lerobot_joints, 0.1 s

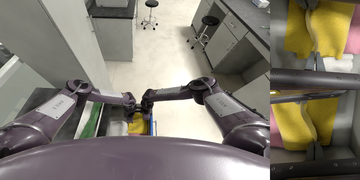R joints 63 13 -123 69 -49 -5 63, 369 -81 712, -15 1 -99, 99 -4 -15, 2. L joints 61 5 -123 65 -50 -6 63, 350 36 703, -15 1 -99, -99 4 15, 4. Torso joints 835. Base. Head 0 58. Camera 126 0 1532, 53 0 -85, 0 -100 0
{"right_j1.pos": 63.1, "right_j2.pos": 12.6, "right_j3.pos": -122.6, "right_j4.pos": 69.5, "right_j5.pos": -49.4, "right_j6.pos": -5.1, "right_j7.pos": 62.7, "right_grip.pos": 2, "left_j1.pos": 60.8, "left_j2.pos": 4.8, "left_j3.pos": -123.4, "left_j4.pos": 65.2, "left_j5.pos": -50.5, "left_j6.pos": -5.8, "left_j7.pos": 62.5, "left_grip.pos": 3, "t1.pos": 835.2, "forward.pos": 0.0, "left.pos": 0.0, "turn_left.pos": 0.0, "pan.pos": 0.0, "tilt.pos": 57.9}

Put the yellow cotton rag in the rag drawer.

{"right_j1.pos": 62.0, "right_j2.pos": 12.0, "right_j3.pos": -123.5, "right_j4.pos": 68.0, "right_j5.pos": -46.6, "right_j6.pos": -8.6, "right_j7.pos": 62.2, "right_grip.pos": 1, "left_j1.pos": 60.0, "left_j2.pos": 5.2, "left_j3.pos": -123.9, "left_j4.pos": 65.5, "left_j5.pos": -47.7, "left_j6.pos": -9.4, "left_j7.pos": 62.2, "left_grip.pos": 1, "t1.pos": 835.1, "forward.pos": 0.0, "left.pos": -0.2, "turn_left.pos": 0.0, "pan.pos": 0.0, "tilt.pos": 57.9}
